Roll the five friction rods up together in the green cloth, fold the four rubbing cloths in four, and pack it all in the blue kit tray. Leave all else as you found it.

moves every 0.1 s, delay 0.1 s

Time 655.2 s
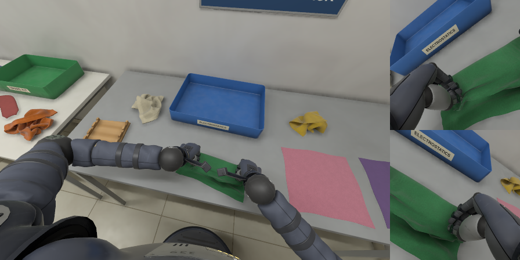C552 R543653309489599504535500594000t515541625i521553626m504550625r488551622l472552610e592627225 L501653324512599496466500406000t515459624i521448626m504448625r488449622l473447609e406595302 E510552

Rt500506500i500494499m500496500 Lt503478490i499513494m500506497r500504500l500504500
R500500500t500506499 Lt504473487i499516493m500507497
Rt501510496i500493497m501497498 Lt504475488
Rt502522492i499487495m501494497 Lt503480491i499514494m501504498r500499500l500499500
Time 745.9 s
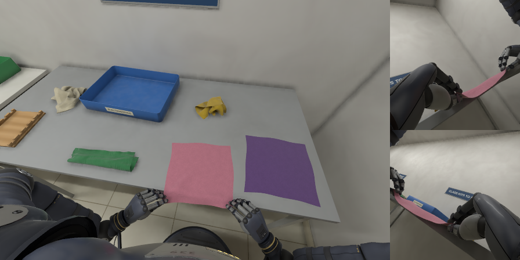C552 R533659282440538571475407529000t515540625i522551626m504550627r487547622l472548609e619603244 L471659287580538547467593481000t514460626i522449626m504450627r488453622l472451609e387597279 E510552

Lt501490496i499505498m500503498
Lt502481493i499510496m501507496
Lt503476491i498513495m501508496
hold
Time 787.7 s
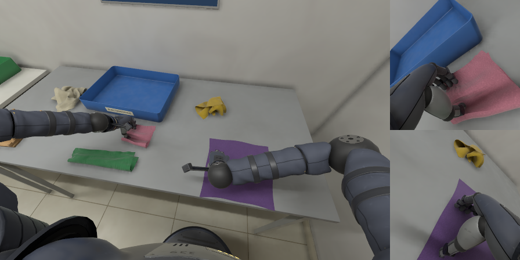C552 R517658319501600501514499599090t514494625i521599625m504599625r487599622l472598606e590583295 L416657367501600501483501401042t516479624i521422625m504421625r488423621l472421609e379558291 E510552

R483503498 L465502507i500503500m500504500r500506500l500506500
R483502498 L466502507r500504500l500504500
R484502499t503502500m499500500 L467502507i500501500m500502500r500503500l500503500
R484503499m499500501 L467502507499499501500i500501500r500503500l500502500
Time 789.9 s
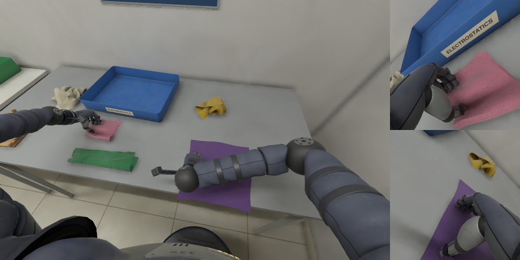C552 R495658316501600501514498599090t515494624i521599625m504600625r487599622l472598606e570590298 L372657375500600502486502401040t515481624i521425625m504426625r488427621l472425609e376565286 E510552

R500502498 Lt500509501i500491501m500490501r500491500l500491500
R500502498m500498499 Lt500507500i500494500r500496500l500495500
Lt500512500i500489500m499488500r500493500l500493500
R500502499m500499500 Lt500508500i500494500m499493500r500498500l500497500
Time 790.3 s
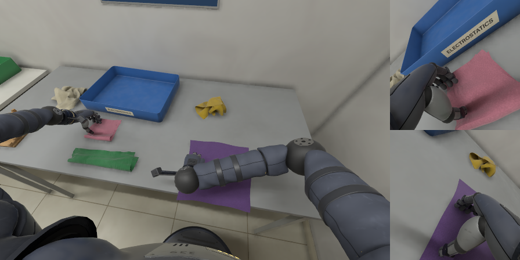C552 R495658316500600501514499599089t516495624i521599625m504599625r487599622l472598606e570590297 L372657375500600502486502401057t515489624i521417625m504417625r488417621l472415609e376565286 E510552

R500502499 Lt500511499i500491499m499490499r500494500l501497500
Rm500501500 Lt500510499m500491499
Rm500501500 Li500494499m500493500l500498500
Rm499501501 Ll500498499
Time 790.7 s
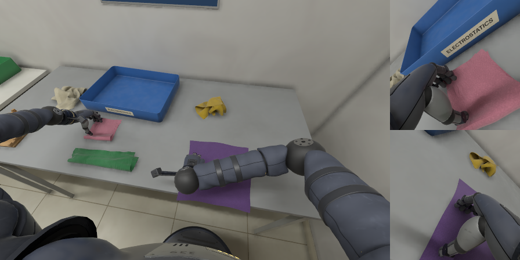C552 R495658315500600501514499599089t516495624i521599625m504599625r487599622l472598605e570591297 L372657375500600502486502401075t515497624i521407625m504408624r488411621l473411609e376565286 E510552

Lt501495501i500505501m500501501r500504500l500502500
Lt501483501i500511501m500505501
Rt500499500 Lt502474499i500516501m500508500
Lt502475498i500514500m500508500l499498499
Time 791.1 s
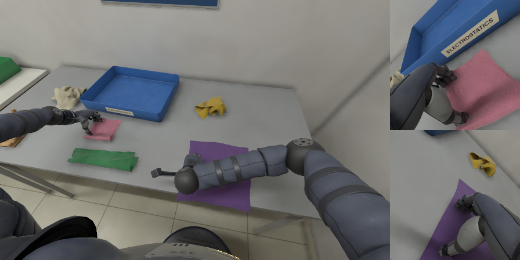C551 R495658315500600502514498599089t516495624i521599625m504599625r487599622l472598605e570591298 L372657375500600502486502401063t515490625i521413626m504410625r488414621l474416610e376565286 E510552

Lt501485497i500510499m500509499r500506500l499503499
Lt500495499i500509499m500510500r500512500l499508499
Rt500499500 Lt499501500r500512500l499509498
Rm500501500 L502502499499500500500t499503501m500505500r500509500l499507499
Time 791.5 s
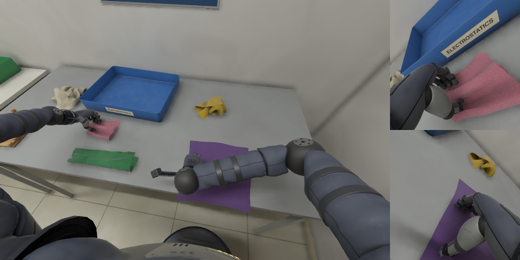C552 R495658315500600502514498599090t515494624i521599625m504599626r487599622l472598605e570591297 L372657375500600502486502401032t516471623i521426625m504422624r488423622l473423610e376566286 E510552

R501502500 Lt499503501m500503500r500506500l500505500
Lt500503501l500503500
Ll500502500
Lt500502500r500501500
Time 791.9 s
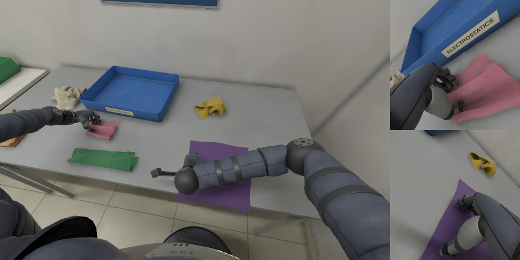C552 R495658315500600501514499599089t515495625i521599625m504599625r487599622l472598605e570591297 L372657375500600502487502401033t515475624i521428625m504426625r488432622l472430609e376565286 E510552

Rm501501500 Lt500502501m500501501r500501500l500501500
Lt500503501
L502503500
Rt499498500 Lt500501500m500502500r500501500l500501500
Lt500501500
L500501501500500500500m500501500r500501500
hold
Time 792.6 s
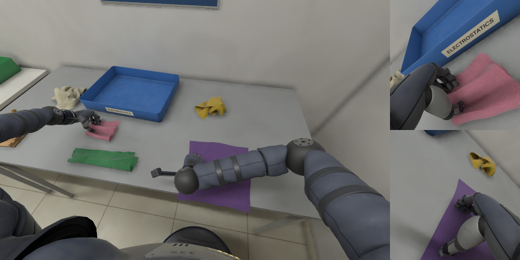C552 R495658315500600501514499599090t515494625i521599625m504599625r487599622l472598605e570591297 L372657375500600502487502401033t515476624i521428625m504427625r488433621l472431609e376565286 E510552

Rt500499499 L500501500
Rm499501500
hold
hold
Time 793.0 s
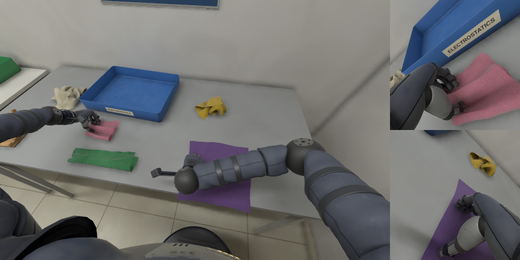C552 R495658315500600501514499599091t515494624i521599625m504599625r487599622l472598605e570591297 L371657375500600502487502401033t515476624i521429625m504428625r488433621l472431609e376565286 E510552

L500500500500500500500
Rm500501500
hold
Rt500501500
hold
L502501501t500503500i500498500m500498500r500497500l500498501
Rt501501501 L503502500499501500500t500510501i500491501m500491501r500488501l500491501
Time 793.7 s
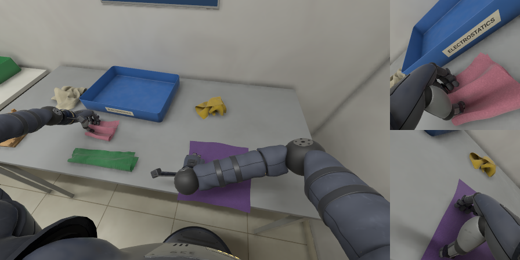C552 R495658315500600502514498599091t514494624i521599625m504600625r487599622l472598605e570591297 L371657375500600502487502401033t515476624i521429625m504428625r488433621l472431609e376565286 E510552

L503502500t500518501i500484501m500484501r500479500l500483500
L502502500t500518500i500484500m500485500r500484500l500483499
Lt500514499i500487499m500488499r500488499l501489498
Lt500510498i500492499m500492499
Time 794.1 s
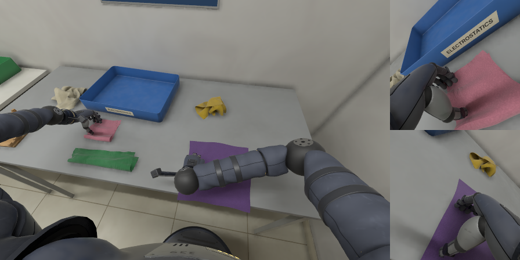C552 R495658315500600501514499599090t515494625i521599625m504600625r487599622l472598605e570591297 L372657375500600501486501401066t515494625i521412625m504412625r488413622l472412609e376565286 E510552

Lm500494500l500497499
Li500500501
Lt500502500i500503500
Li500503500
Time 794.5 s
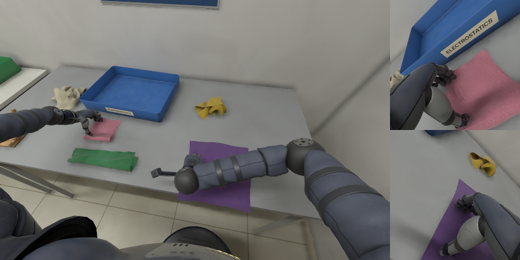C552 R495658315500600501514499599090t515494625i521599625m504600625r487599622l472598605e570591297 L372657375500600502486502401077t515500624i521408625m504408625r488409621l472408608e376565286 E510552

L500500500t500494501m500501500r500504500l500504501
Rm500500501 Lt501487501i500505501m500504500r500505500
Rm500500501 Lt501484501i500506501m500505501l500503501
L500499501t500490500m500505500r500503500l500502500
Rt501500500m500500499 Lt500496500i500503500m500504500r500504500l500504500
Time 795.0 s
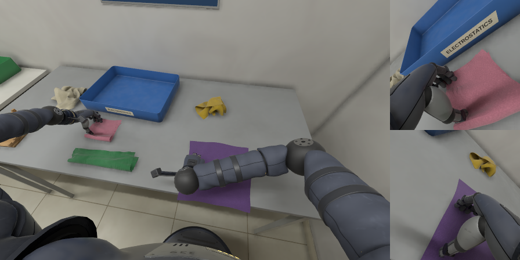C552 R495658315500600501514498599090t515494625i521599625m504599626r487599622l472598605e570591297 L372657375500600501486501401059t515487625i521413626m504412625r488414621l472412609e376565286 E510552

L500499500i500503500m500504500r500505500l500505500
L500499500r500505500l500505500
Lm500503500r500504500
Rt501501500m500500501 L500499500i500501499r500503500l500503500
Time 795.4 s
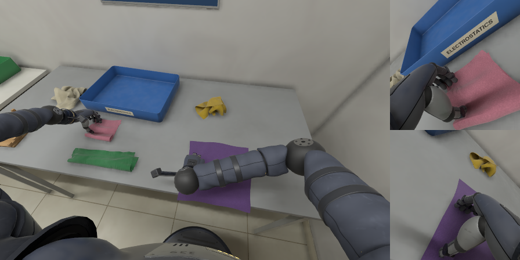C552 R495658315500600501514499599090t515494624i521599625m504599625r487599622l472598605e570591297 L372657375500600501487501401054t515485625i521417626m504416625r488420621l472418609e376565286 E510552

Li500501499m500502500r500503500
Rm500500501 Li500501500l500502500
Li500501500m500502500r500502500l500502500
hold
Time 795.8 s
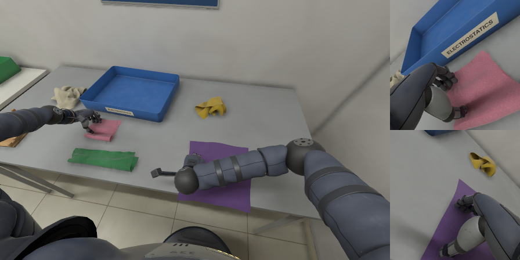C552 R495658315501600502514498599090t515494624i521599625m504599625r487599622l472598605e570591297 L372656375500600501487501401051t515485625i521419625m504419625r488423621l472422609e376565286 E510552

Li500501500r500502500
Rt501502500 Li500501500m500501500l500501500
R501499500 L501497500
R502495499t501502500i500499500l500501500 L501492500
R503489499t501502500m500499500 L501486499t500501500i500499500m500499500r500499500l500499500
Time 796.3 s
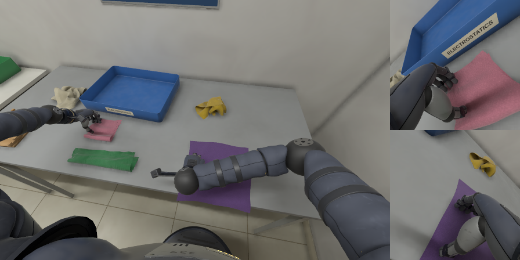C552 R496657315501600501514499599088t516496624i521599625m504599626r487599622l472599605e571590297 L373655375500600501487501401050t515485625i521419625m504420625r488425621l472423609e376563285 E510552

R503484498t499500500 L502482497t500505500i500496500m500495500r500493501l501496501
R503485498t499499500 L502483498t500509500i500492500m500492500r500487500l501490500
R503490499 L501488498t500509500i500493500m500492500r500487500l501490499
R502495499 L501493499
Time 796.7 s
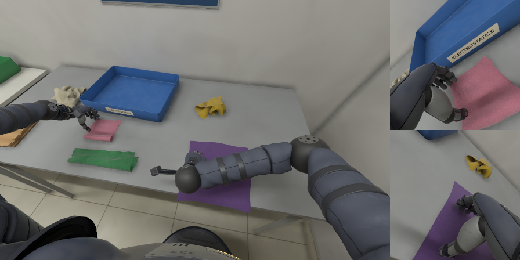C552 R497651314500600501514499599088t515495624i521598625m504599626r487599622l472599605e572588298 L373648374500600501487501401065t515493625i521412625m504413625r488413622l473413609e374560282 E510552

R501498500
Li500499500
hold
Rt500501500i500499500m500499499r500499500l500499501 Li500501500l499498500
R504497498501499500500 L507496496501501500500t500498500i500502500m500501500r500501500
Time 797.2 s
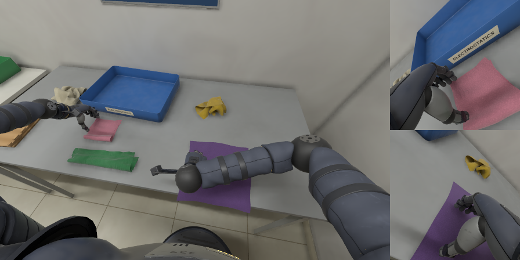C552 R497651314501600501514499599088t515495624i521598625m504598625r487599622l472599605e572588298 L373648374500600501487501401070t515496625i521411625m504411625r488410622l473410609e373559282 E510552

R511494495502498500500t500502500i500498500m500499500l500501500 L516491491502504499500t500493500i500505500m500502500r500502500l499500500
R519490491504496500500t500504501i500497501m500499501r500497500l500499500e518490500 L526485483504506498500t500498500i500502500m500501500l500501500
R525487487505495500500t500502500m500498500r500499500e524487499 L534480477505507498500t500501500m500501500l500501500
R527486486506495500500t500503500i500497500m500499500r500497500l500497501e527488497 L539480474506508498500t500502500i500499500m500501500r500501500
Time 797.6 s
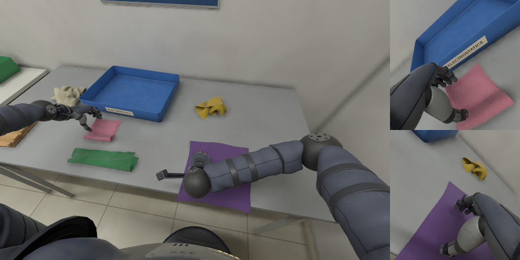C552 R504647311500600507509493599082t515499625i521595626m504597625r487597622l472597606e580584298 L384642368502600507479507402064t515492625i521414625m504412625r488412622l472410609e369556273 E510552

R527487486506494500500t500512501i500493500m500497500r500496500l500497502e527489495 L540482473506509498500i500500501l500501500
R527489486506494500500t500502500i500501500m500499500e527490493 L539484472506509498500t500498500i500502500r500502500
R527490486506494500500t500510500i500497500m500495500r500496500l500497502e527490491 L539486471506509497500t500491500i500506500m500502500r500503500l500502500
R526492486507494499500t500498499i500499500e526490491 L540488470506509497500t500499500i500499500m500501500r500502500
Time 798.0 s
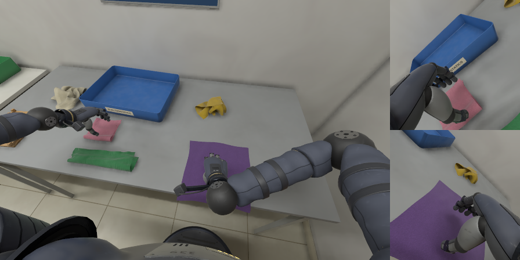C552 R516641305499599516500484599072t515506625i521592626m504594625r487593622l472594607e592580295 L401635356506599516467517407060t515490625i521416626m504413625r488414622l472412609e366554260 E510552

R526493485507494499500t500504500i500497500m500498500r500497500l500497501e525491490 L539491468506509498500t500490499i500504500m500505500r500502500l500502500
R525496485507494500500t500511499i500492500m500496500e526492488 L539495468506509497500t500502500i500499500m500502500
R525499485507494501500t500502500i500499500m500499500r500497500l500499500e529497482 L538499468507509496500t500502500
R524501486508493501500t500506500i500496500m500495500l500501500e533504473 L536501467508508495500i500499500m500501500r500501500
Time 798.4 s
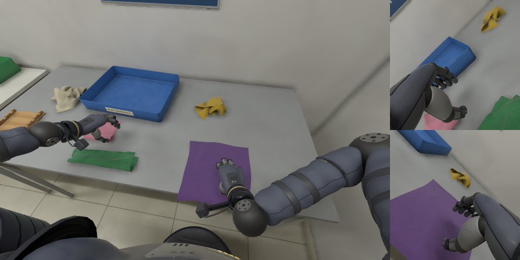C552 R527639299497596527491473596059t515514624i521585626m504589625r487589622l473588610e604577289 L418632343513596524456527415056t515488625i521417626m504416625r488415622l472414609e364554251 E510552

R524502485509493502500t500492500i500502500m500498500e537506466 L536503465508508494500m500501500
R518501488507495502500e528504471 L528503473506506495500
R508500494 L513502487503503497500
Le500497503
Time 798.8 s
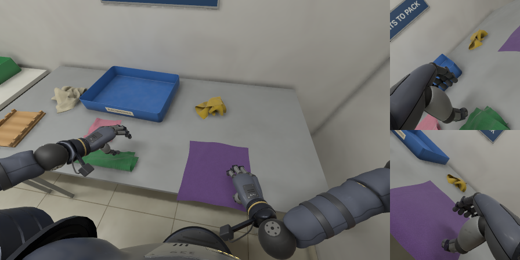C551 R534640295493593536485464592065t515507624i521587626m504587625r487588622l473589609e614579279 L429632333521592532451538422057t515489625i521417626m504417625r488416622l472414609e364563242 E510552

R498501502
L499502502499500500500e499494505
Le499493506
hold
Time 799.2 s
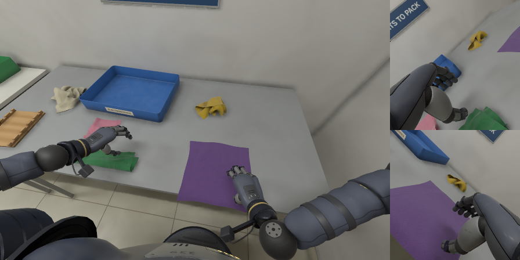C552 R534640295493593535485464592066t515506624i521587626m504587625r487588622l473589609e615579278 L429633332522593531451538421057t515489625i521417626m504417625r488416622l472414609e364560243 E510552

hold
Le500496504
hold
Le500496504
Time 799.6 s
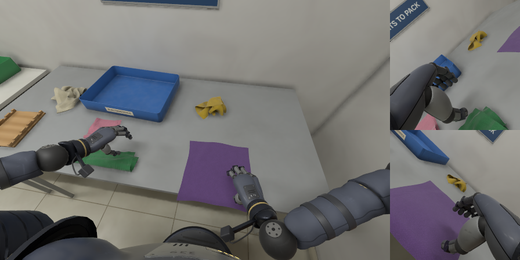C552 R534640295493593535485464592066t515506624i521587626m504587625r487588622l473589609e615579278 L429633332522593531451538421057t515489625i521417626m504417625r488416622l472414609e364558244 E510552

hold
Le499494504
hold
Le499494504
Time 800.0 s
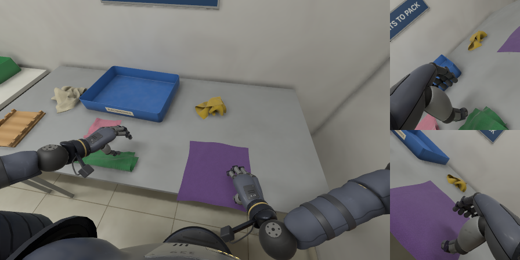C552 R534640295493593535485464592066t515506624i521587626m504587625r487588622l473589609e615579278 L429633332522593531451538421057t515489625i521417626m504417625r488416622l472414609e364556246 E510552

hold
Le500496505
hold
Re500500500 Le500493506
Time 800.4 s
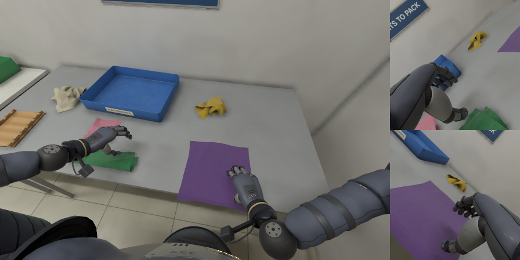C552 R534640295493593535485464592066t515506624i521587626m504587625r487588622l473589609e615579278 L429633333522593531451538421057t515489625i521417626m504417625r488416622l472414609e364555247 E510552

hold
Le500494506
hold
Re500500500 Le500493506
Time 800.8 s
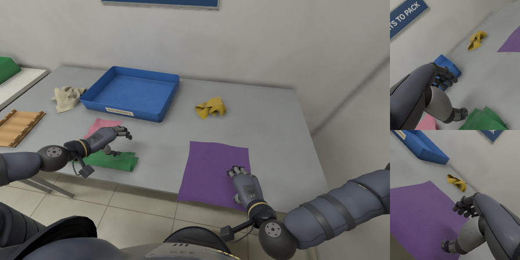C552 R534641295493593535485464592066t515506624i521587626m504587625r487588622l473589609e614579278 L429634333522593531451538421057t515489625i521417626m504417625r488416622l472414609e364553250 E510552

R502501499501499500500t500501500i500502500r500499500l499500500 L502501497501500500500r500501500l500501500
R509501495504497501500t500506500i500499500m500499500l499500500e516501484 L514504485503503498500t500495500i500502500m500501500e500498502
R517502489507495502500t500502500m500498500r500498500l500499500e528501466 L526504473506505495500t500499500r500502500l500502500e500501503
R522503485509494503500t500505500e533498456 L533506464508506493500t500496500i500502500m500502500
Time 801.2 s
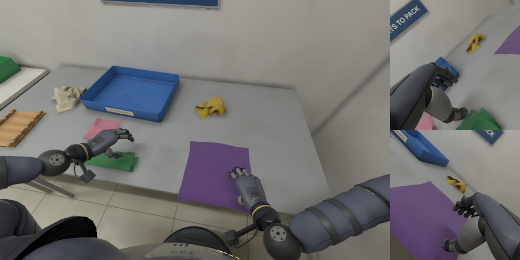C552 R538640293490591540481459589062t515509624i521587626m504586625r487587622l472587610e621579271 L435634326526590534449543425054t515487625i521418626m504418625r488417622l472415609e365551251 E510552

R523503484509493503500t499500500m500498500r500498500l500502499e530494452 L534507462509507493500t500501500i500500499m499500500
R521505484509493503500t500503500l499502499e527493451 L533510462509508493500i500501500m500501500
R520506485510493503500t500510500i500496500m500497500r500497500l499501499e522492453 L532512464508507493500t500501500r500502500l500501500
R518506485510492503500t500501500m500498500r500498500l499502499e517492456 L531513464509508493500t500495499i500503500m500501500
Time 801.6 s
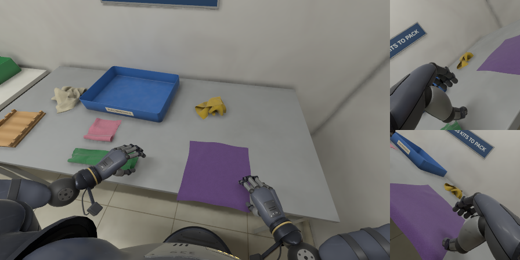C552 R546642287481584551475445580056t515514625i521585626m504584625r487585622l473583611e632576251 L450638311539582542448557437053t515487625i521419626m504419625r488418622l472417609e365556259 E510552

R518507485511492503500t500501500i500500499r500497500l499501498e513493461 L531514465510508493500t500498500i500502500m500502500l500502500e509530528
R516508484512491504500t500496500i500498500m500498500l499502499e508496469 L530516468510508492500t500494500i500503500m500502500
R513510484513491505500t500499500i500497500r500498500l500504498e503503477 L528517471509508490500t500501500i500501500m501500500r500501500
R510513486513491506500t500503500i500498500m500499500l500499499e499509488 L524518475509508489500i500499500m500501500
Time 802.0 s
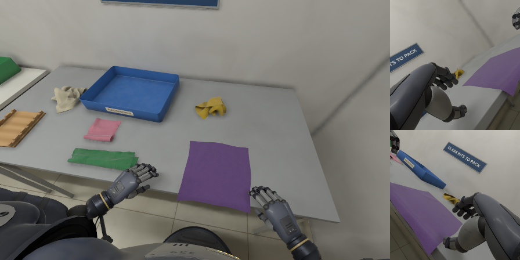C552 R553645281470572562469431565053t515513625i521582626m504582625r487582622l472585610e636575237 L463644297554569548449572453046t515483624i521422625m504420625r488420622l472418609e371571271 E510552

R509516486513491508500t500501500i500498500m500498500r500498500l500499500e496515497 L520521478508508489500i500499500
R507520487513490509500t500504500i500498500r500499500l500497500e492522502 L518523482508508489500
R506523487513491509500t500500499m500498500r500498500l500497500e489528503 L518524484508507489500l500501500
R505525487513491508500t500504500i500498500l500498500e485533502 L516526485508507490500
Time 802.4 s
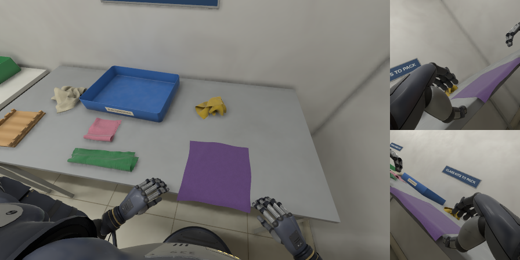C552 R556653275453555569471416546048t515516624i521580625m504580625r487580622l473582609e633584236 L472653288570552549458585469049t515485624i521421625m504421625r488420622l472419609e381589278 E510552

R504527487513491508500t500499500i500499500l500499500e482535503 L514527487508507490500
R502522490510493506500i500499500m500499500 L510522491506505492500
R500515494507496504500 L507514495504503494500
R500507498503498502500 L503507498
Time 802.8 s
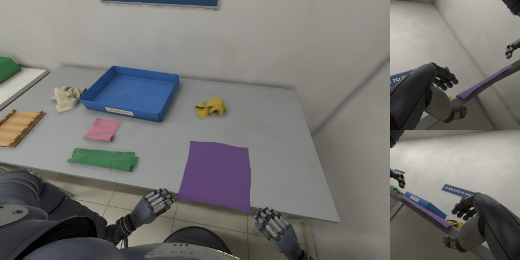C552 R556661270441538571476408529048t515516624i521578625m504579625r487579622l473581609e626596238 L477661284579538547468593480049t515485624i521421625m504421625r488420622l472419609e391602279 E510552

L501503499500501500500
hold
hold
R497500506 L504499504
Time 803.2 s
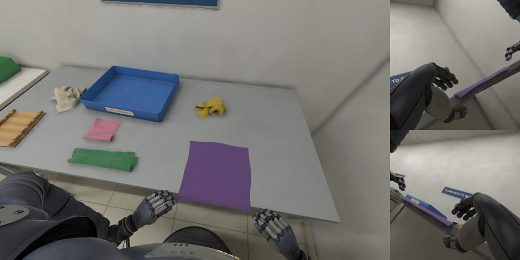C552 R556662270440538570476407529048t515516624i521578625m504579625r487579622l473581609e626597238 L478662284580538547468593481049t515485624i521421625m504421625r488420622l472419609e392603279 E510552

R493499512501500500500 L509499508
R491499515 L512499510
R492500514 L512498510t500499500i500501500r500501500
R493499511 L510498508m500501500
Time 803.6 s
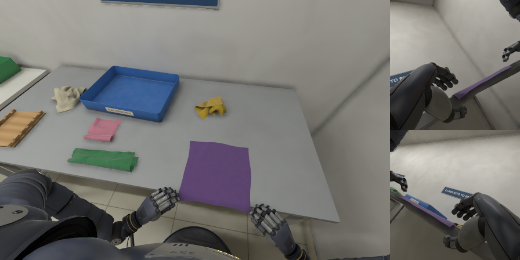C552 R553662276440537571476407528048t515516624i521578625m504579625r487579622l473581609e624598240 L482662288580538547468593481049t515485624i521421625m504421625r488421622l472419609e393603281 E510552

R493499509t500501500i500499500r500499500l500499500 L509499506
R493499508m500499500 L509500506
R494500508 L509500506r500501500l500501500
R494500508 L508500506t500499500i500501500
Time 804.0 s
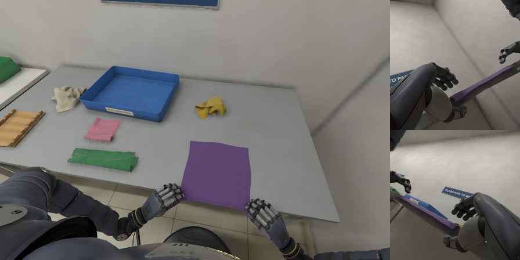C552 R550662280440537571476407528046t515516624i521578626m504578625r487578622l473580609e624598242 L486661290580538547468593481047t515485624i521422625m504422625r488421622l472419609e395604283 E510552

R494500508t500503500i500497500m500497500r500497500l500497500 L508499505t500497500i500503500m500503500r500503500l500503500
R497498504t500504500m500499500 L505498502t500496500m500501500
R499497500t500502500i500497500m500497500r500497500 L501497499t500497500i500503500m500503500r500503500l500504500
R500497498t500502500m500499500r500496500l500497500 L499497498m500501500r500504500l500504500
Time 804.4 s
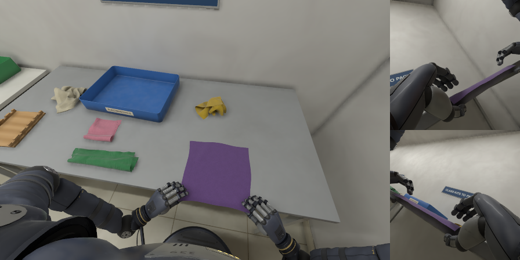C552 R549661281440537571476407528041t515519624i521575626m504576625r487575622l472577609e623598243 L488661291580538547468593481042t515481624i521425625m504424625r488424622l472423609e396604283 E510552

R500497498t500507499i500495499m500497499r500494500l500494500 L499497498t500494499i500504499m500503499r500506500l500505500
R500497498t500504500i500495500m500495500l500495500 L499497498t500496500i500505500m500505500
R500497498t500504500i500495500r500495500l500495500 Lt500496500r499505500l500504500
R500498498t500503500i500496500m500496500r500497500 L499498499t500497500i500504500m500504500
